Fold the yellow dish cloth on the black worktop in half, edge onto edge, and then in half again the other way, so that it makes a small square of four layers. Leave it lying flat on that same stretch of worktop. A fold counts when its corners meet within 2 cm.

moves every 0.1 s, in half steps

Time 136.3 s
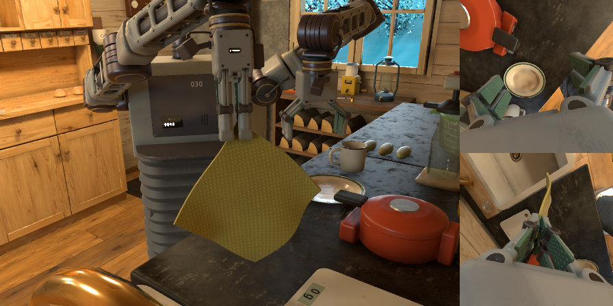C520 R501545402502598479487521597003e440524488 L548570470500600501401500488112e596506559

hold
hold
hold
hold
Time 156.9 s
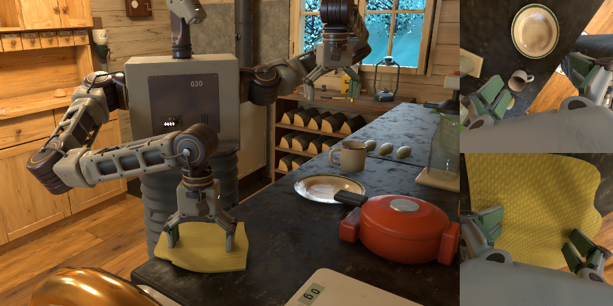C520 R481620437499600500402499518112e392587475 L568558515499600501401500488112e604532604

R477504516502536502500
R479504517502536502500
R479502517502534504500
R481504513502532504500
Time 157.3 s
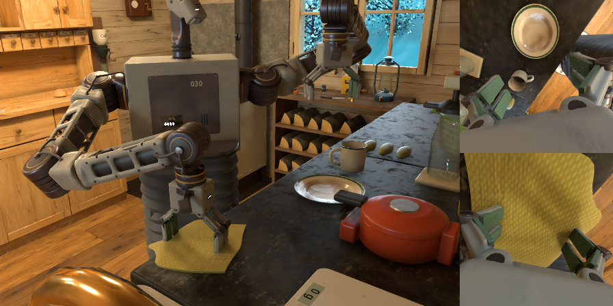C520 R478620440499600500409499542112e388590477 L568558515500600501401500488112e604532604

R483504511502530504500
R485504509502528504500
R487504507502524502500
hold
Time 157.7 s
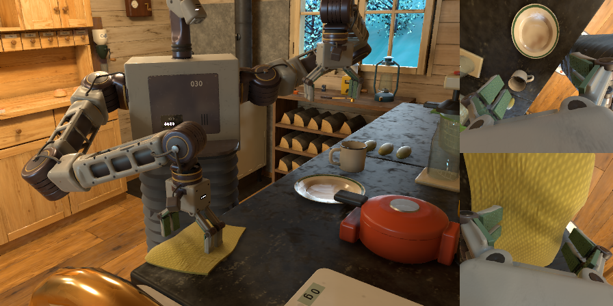C520 R475620442500600500420500560112e387592478 L568558515500600501401500488112e604532604

hold
R496504502504502504500
hold
hold
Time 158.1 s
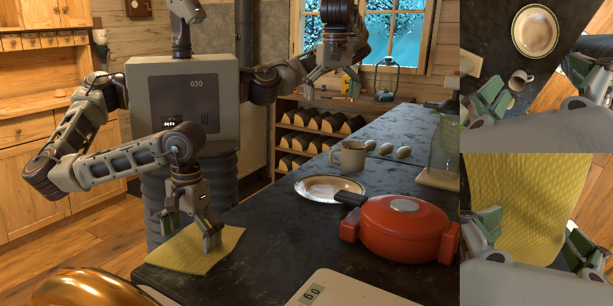C520 R475620442499600501420499561112e387592478 L568558515500600501401500488112e604532604

hold
hold
hold
hold
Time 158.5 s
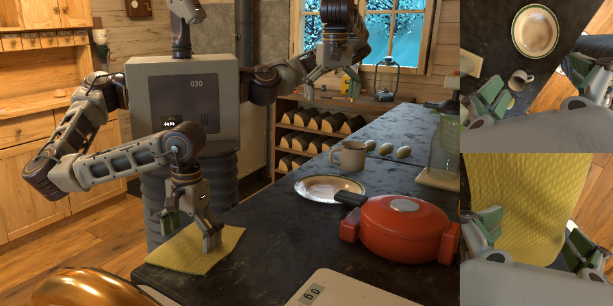C520 R475620442499600501420499561112e387592478 L568558515500600501401500488112e604532604

hold
hold
hold
hold
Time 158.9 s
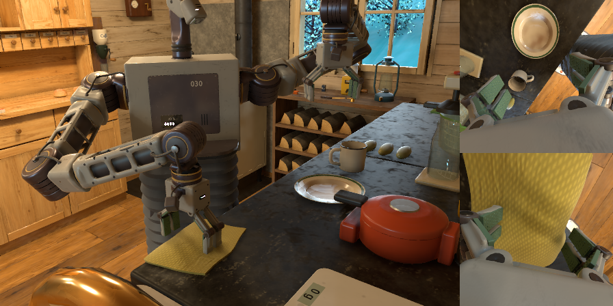C520 R475620442499600501420499561112e387592478 L568558515500600501401500488112e604532604

hold
hold
hold
hold
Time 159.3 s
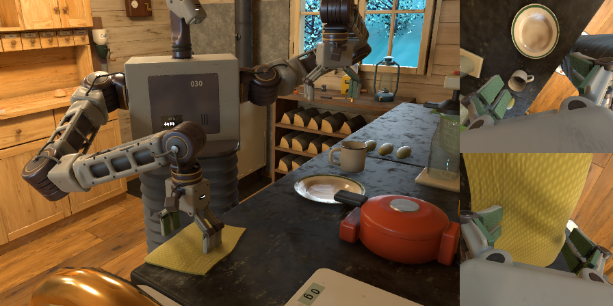C520 R475620442499600501420499561112e387592478 L568558515500600501401500488112e604532604

hold
hold
hold
R492504503502502502500
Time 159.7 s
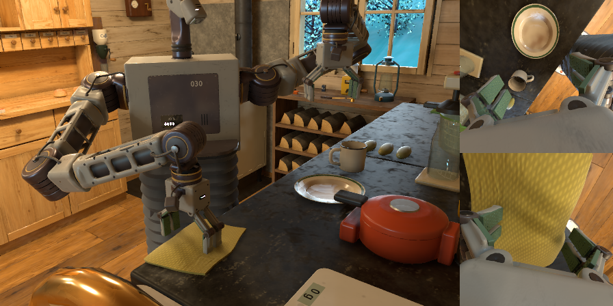C520 R475620442499600501420499561112e387592478 L568558515500600501401500488112e604532604

R487504509
R483504513502504502500
R479504517
R479504515504504502500
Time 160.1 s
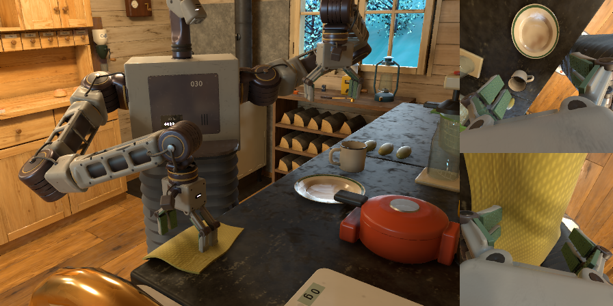C520 R473620443499600500421500562112e384593479 L568558515499600501401500488112e604532604

R485502513504504502500
R489502507504504504500
R494504504502504504500
R500504498502504502500
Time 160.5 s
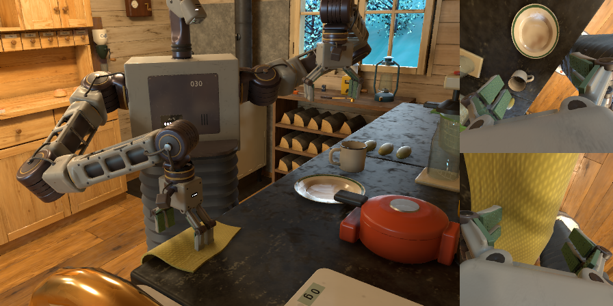C520 R471620445499600500423499564112e383594479 L568558515500600501401500488112e604532604

R509504493
R517504487
R527504484
R535502482502502502500
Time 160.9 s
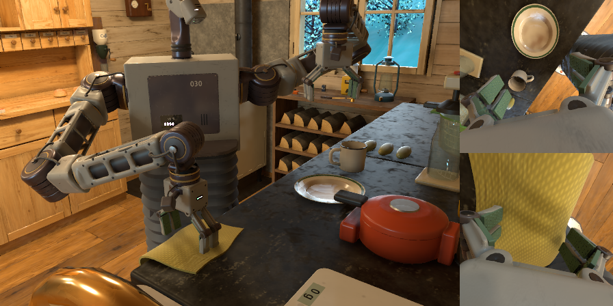C520 R475621442499600501424499565111e387593478 L568558515500600501401500488112e604532604

R541502481
R544502479
R544502479
R546504477
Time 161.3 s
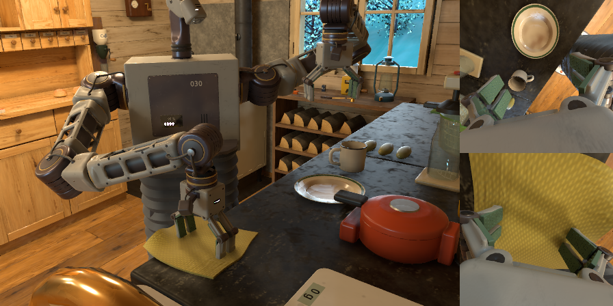C520 R484621437497600502424497565111e398590476 L568558515500600501401500488112e604532604

R544504477 L498498500
R540504479498502498500
R535504480
R529504484
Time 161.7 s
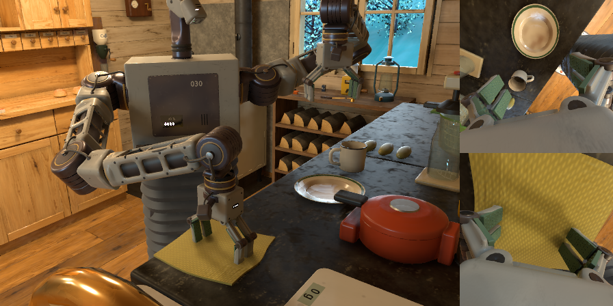C520 R493621433497600502425496566111e407587475 L568558515500600501401500488112e604532603

R523502488
R515502491
R506504496
hold
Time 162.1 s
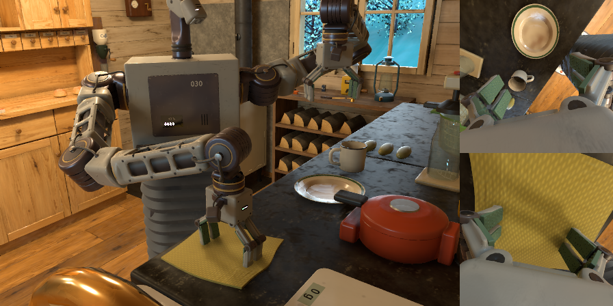C520 R497621430498600502425497566111e411585475 L568558515500600501401500488112e604532603

R500504500
hold
hold
R500488502e496484494
R498474502e493470489
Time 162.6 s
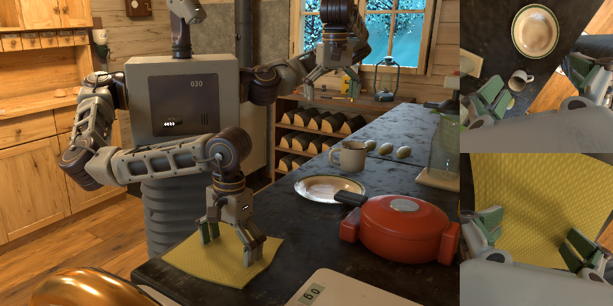C520 R497620430498600502425497566111e411584475 L568558515500600501401500488112e604532603

R498476500498486498500e495474492
R498484502500472498500
R498490504500468500500
R496490502500466500500
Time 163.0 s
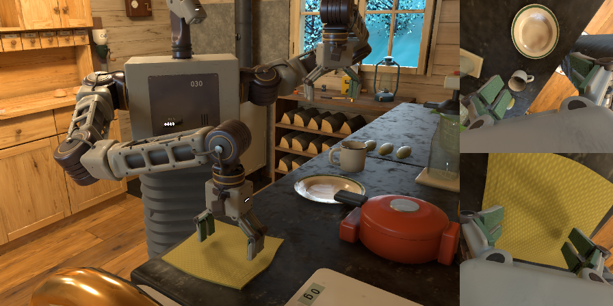C520 R497617430498600501415497552111e410580474 L568558515500600501401500488112e604532604

R498490502500464498500
R498490502500464498500
R496490502500466500500
R496490502500466500500
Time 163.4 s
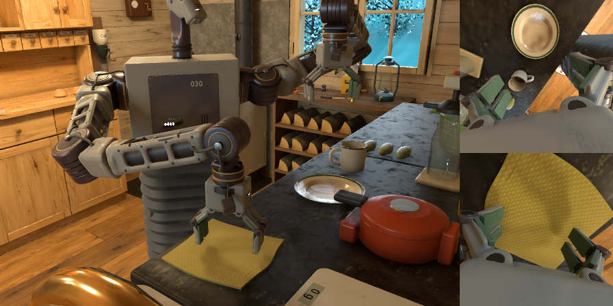C520 R497615430498600501404498527111e409579473 L568558515500600501401500488112e604532604

R498492504498466498500
R498492504498464498500
R496492502500464500500
R494490502500466500500
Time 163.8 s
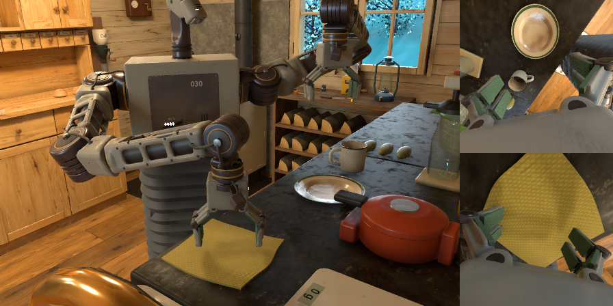C520 R497614430499600500400499500111e409578473 L568558515500600501401500488112e604532604

R496490502500466500500e498488498
R496492502500466498500e498486496
R494492502500466498500
R494492504500464500500
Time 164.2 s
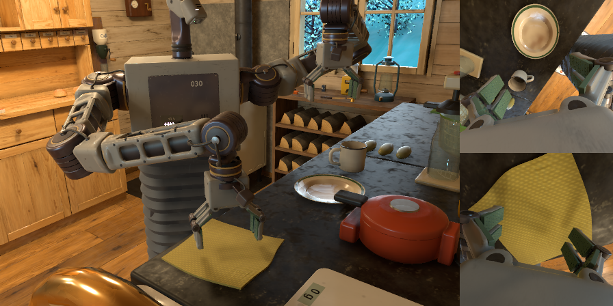C520 R496613430499600500404499473111e407575472 L568558515500600501401500488112e604531604

R494492504500466500500
R494494502500466500500
R492494501500464498500
R492494503500466498500
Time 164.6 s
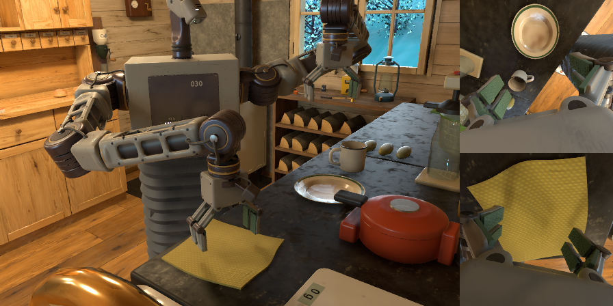C520 R495612430499600500415500448111e406575472 L568558515500600501401500488112e604532604

R492494503500466500500
R492496503500466500500
R492498503498466498500
R494498502498468498500
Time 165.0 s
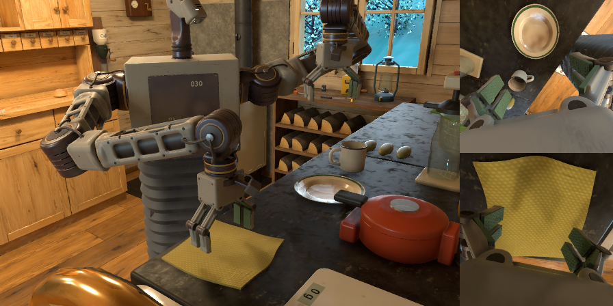C520 R494612431500600500431500427111e404574472 L568558515500600501401500488112e604532604

R494498502500470500500
R494498502500474500500
R496498502500486500500
hold
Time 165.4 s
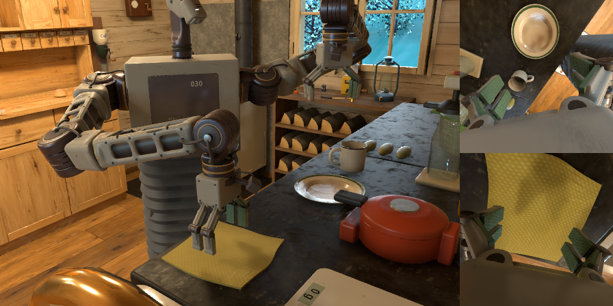C520 R493612431500600500446500416111e403574471 L568558515500600501401500488112e604532604

hold
R498498502500500500500
R498510504
R498524504
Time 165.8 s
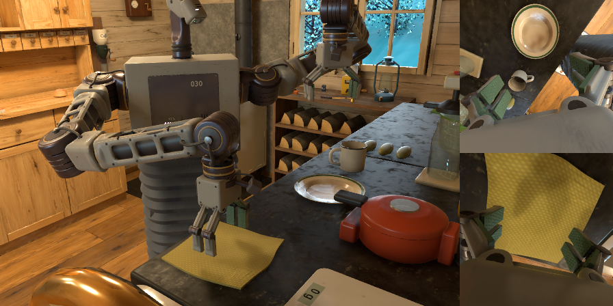C520 R493614431500600500446500416111e403575472 L568558515500600501401500488112e604531604

R498528504
R498522504
R498518504
R498512502
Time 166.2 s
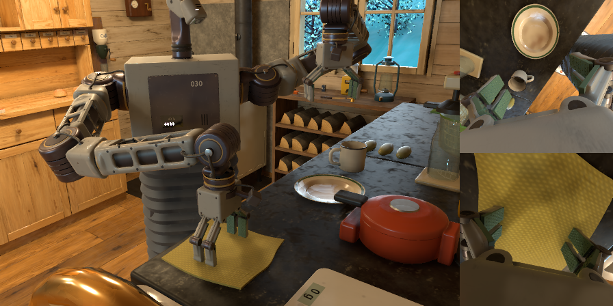C520 R493619431500600500446500416111e402577472 L568558515500600501401500488112e604532604

R498506502
R498504502
hold
hold
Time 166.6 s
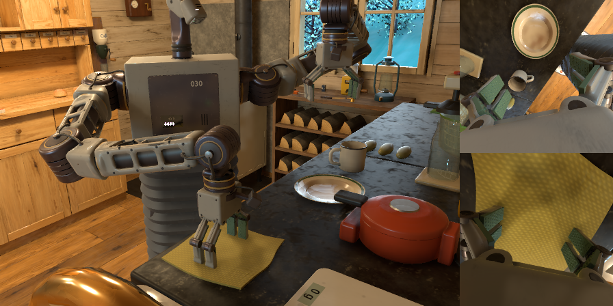C520 R493620431500600500446500416112e402578472 L568558515500600501401500488112e604531604

R498500502500500500496
hold
R498500502500500498492
hold
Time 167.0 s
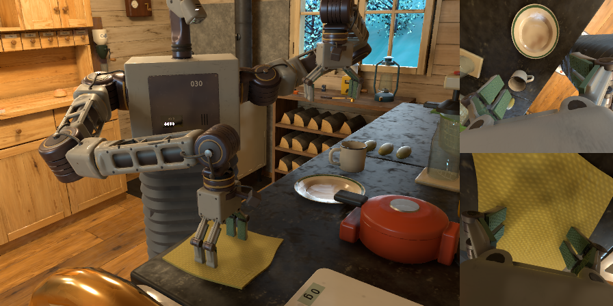C520 R493619431500600499446500416105e402578472 L568558515500600501401500488112e604531604

R498504502502500500495
hold
R498504504500500500494
R498502504
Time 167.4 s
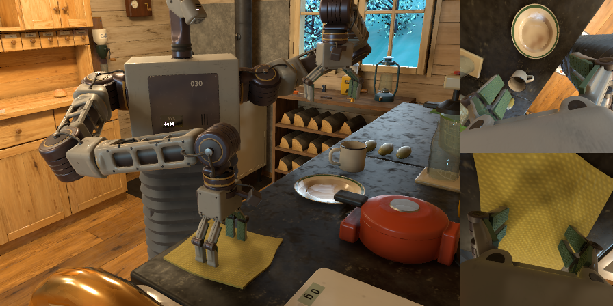C520 R493619431500600499446499416100e402578472 L568558515500600501401500488112e604532604

R498504502502500498494
R498502502
R498504504502500500494
R498502504
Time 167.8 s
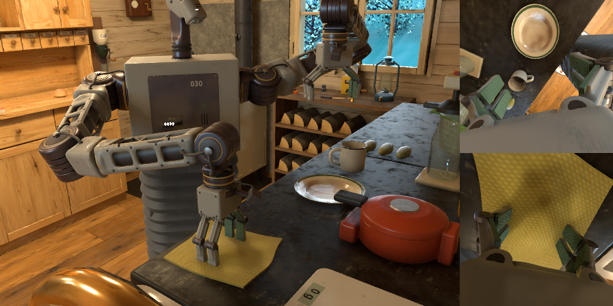C520 R493618431500600500446500416092e402577472 L568558515500600501401500488112e604532603

R498504504500498500494
R498502504
R498504502502500500493
R498502502
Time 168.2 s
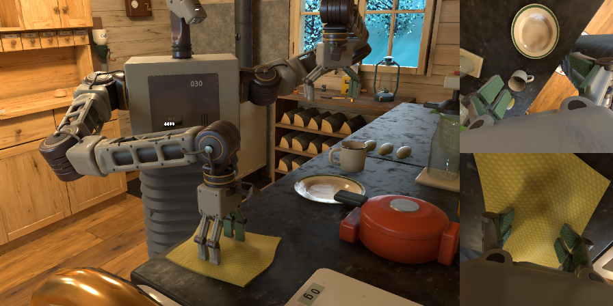C520 R493617431500600500446500416083e403577472 L568558515500600501401500488112e604532604

R498504504500500500492
R498504504
R498504502502500498492
R496502502
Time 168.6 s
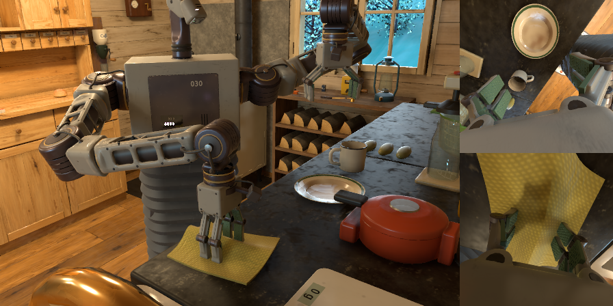C520 R493617431500600500446500416071e402577472 L568558515500600501401500488112e604532604

hold
hold
hold
R498504504500500500490
R498502504500500500490
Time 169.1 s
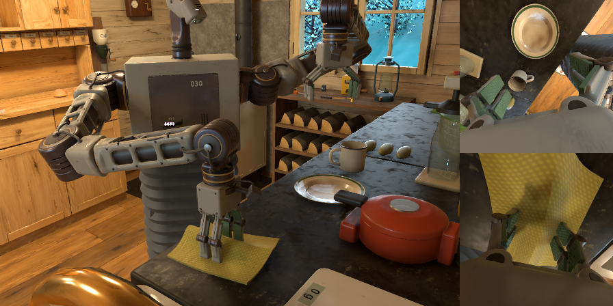C520 R493616431501600499446500416064e402577472 L568558515500600501401500488112e604532604

R498502504502500500490
hold
R498502502502500500490
R498504504500500500490
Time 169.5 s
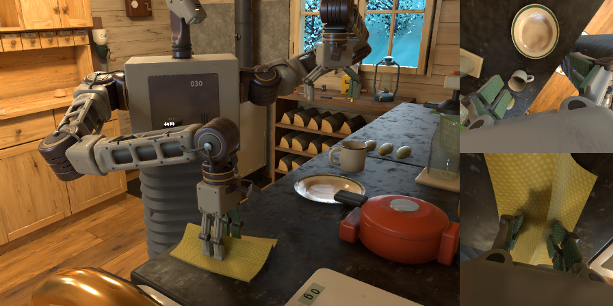C520 R493616431500600500446500416051e402577472 L568558515500600501401500488112e604532604

R498504504500500500490
hold
hold
hold
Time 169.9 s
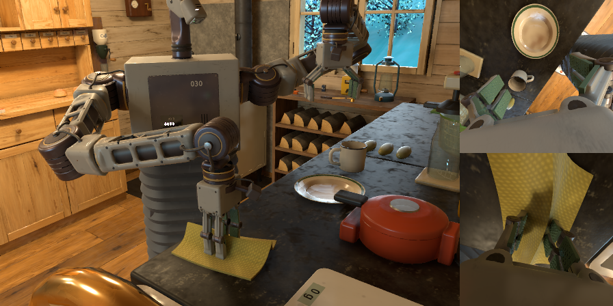C520 R493616431500600499446500416041e402577472 L568558515500600501401500488112e604532604

R498504504502498500490
R498504504502498500490
R498504504500500500490
hold
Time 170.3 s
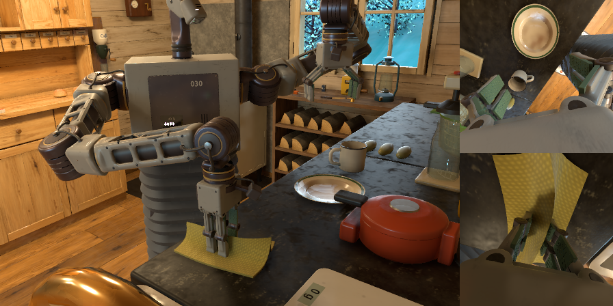C520 R493616431500600499446500416024e402576472 L568558515500600501401500488112e604532604

hold
hold
R498504502502500500490
R498504502502500500490
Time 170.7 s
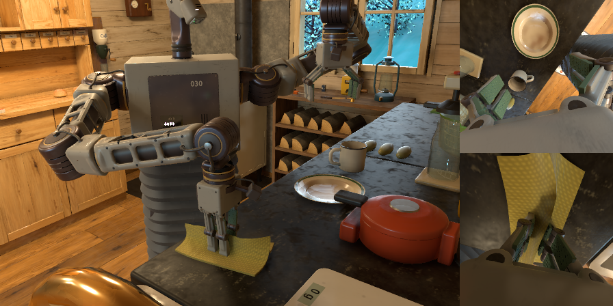C520 R493616431500600500446500416015e402576472 L568558515500600501401500488112e604532604

R498504504500500500492
R498504504500500500493
R496504504500500500493
hold
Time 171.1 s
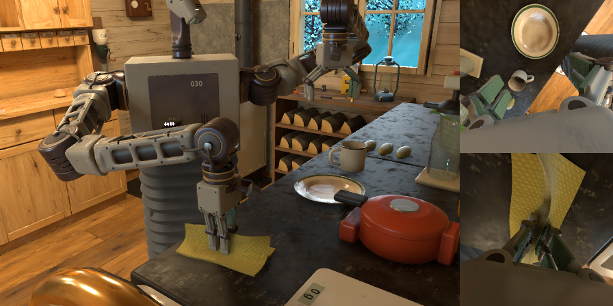C520 R493616431501600499446500416008e402577472 L568558515500600501401500488112e604532604

hold
hold
R498504502
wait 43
R498488504
R498472504
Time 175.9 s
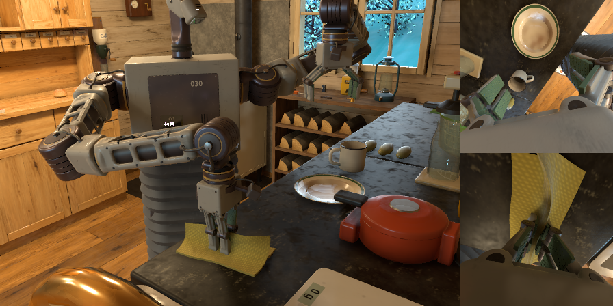C520 R493615431500600500446500416008e402576472 L568558515500600501401500488112e604532604

R498452502502500498500
R498440502504500496500e507464492
R496438502510500495500e503454492
R494446500515500491500e500468496
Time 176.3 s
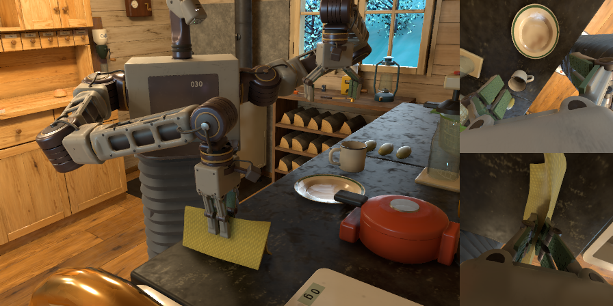C520 R493606431502600502446503416008e403570471 L568559515500600501401500488112e604532604

R496466500511498493500
hold
hold
hold
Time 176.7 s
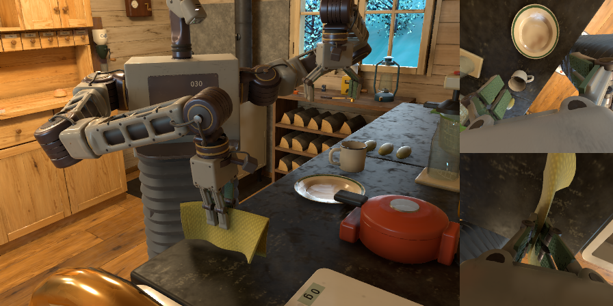C520 R493600431505599508447510416008e402568470 L568558515500600501401500488112e604532604

hold
hold
hold
hold
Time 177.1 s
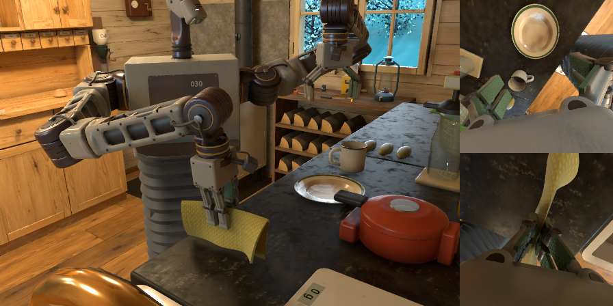C520 R493600431505600508447510416008e402568470 L568558515500600501401500488112e604532604

R498498502
hold
R498498504
hold
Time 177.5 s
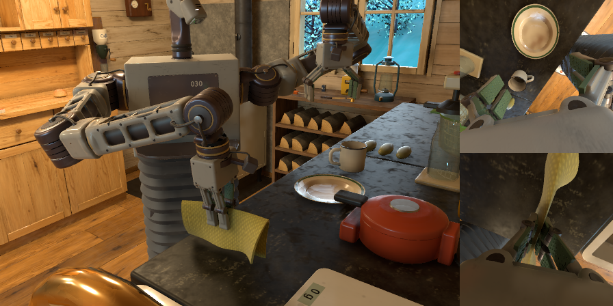C520 R493601431505600508447510416008e402568470 L568558515500600501401500488112e604532604

hold
hold
hold
hold
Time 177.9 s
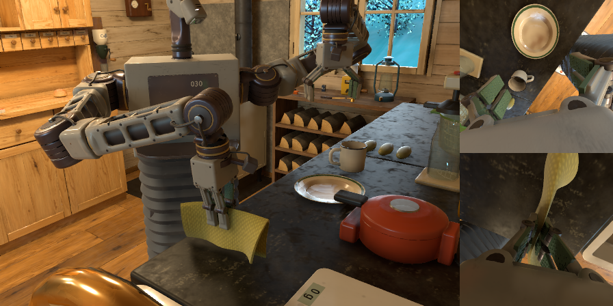C520 R493601431505600508447510416008e402568470 L568558515500600501401500488112e604532604

hold
hold
hold
hold
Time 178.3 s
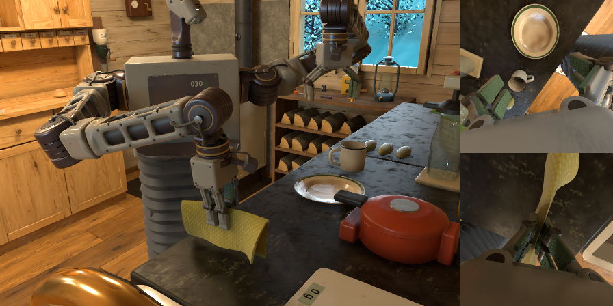C520 R493601431505600508447510416008e402568470 L568558515500600501401500488112e604532604

hold
hold
hold
hold
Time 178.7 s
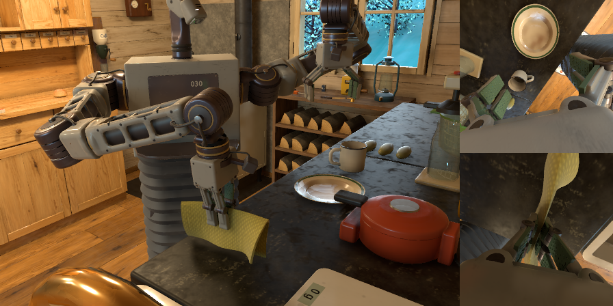C520 R493601431505600508447510416008e402568470 L568558515500600501401500488112e604532604

hold
hold
hold
hold
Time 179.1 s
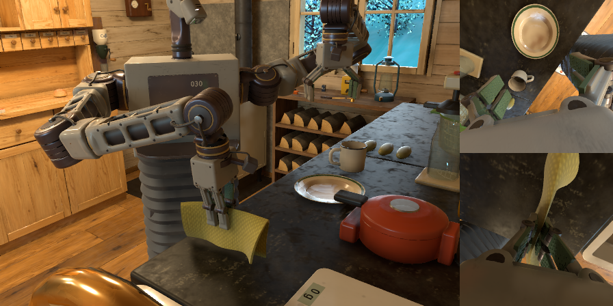C520 R493601431505600508447510416008e402568470 L568558515500600501401500488112e604532604

hold
hold
hold
hold
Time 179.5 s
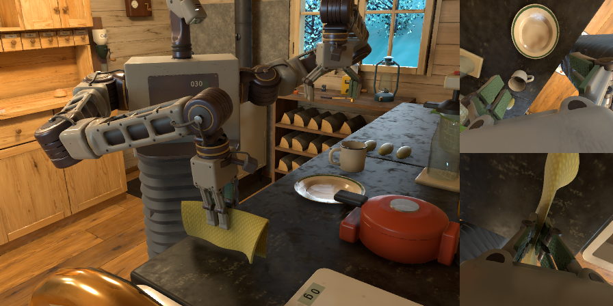C520 R493601431505600508447510416008e402568470 L568558515500600501401500488112e604532604

hold
hold
R498494502515500491500
R498490502527500482500
R496492500532500478500
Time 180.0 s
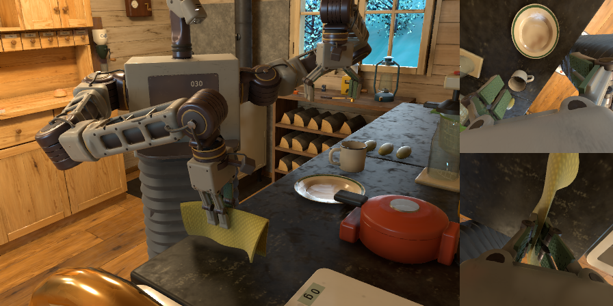C520 R493600431512598518448522418008e403570471 L568558515500600501401500488112e604532604

R496496500531500480500
R496500500529500480500
R494502498529500480500
R490506493529500480500
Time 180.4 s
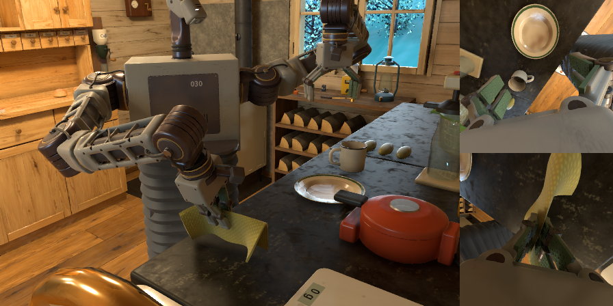C520 R492601430526588540453548426007e404574471 L568558515500600501401500488112e604532604

R491506489525500482500
R492504493515500489500
hold
hold
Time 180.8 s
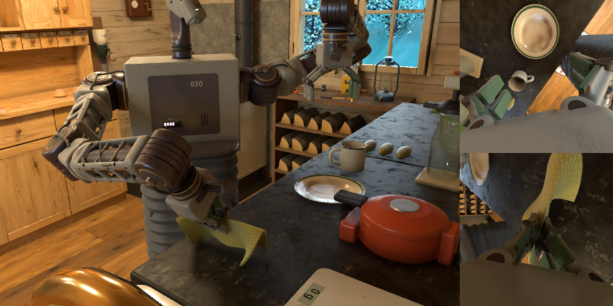C520 R491602429533580551458561433007e405576472 L568558515500600501401500488112e604532604

hold
hold
hold
hold
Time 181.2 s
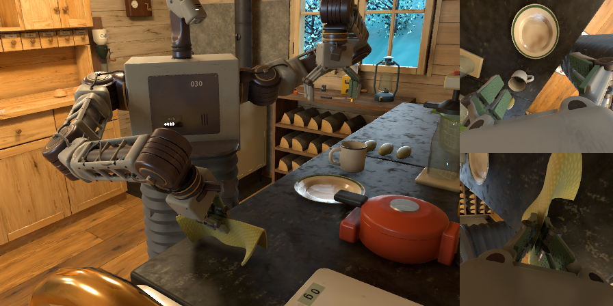C520 R491602429533580550457560432007e405576472 L568558515500600501401500488112e604532604

hold
hold
hold
hold
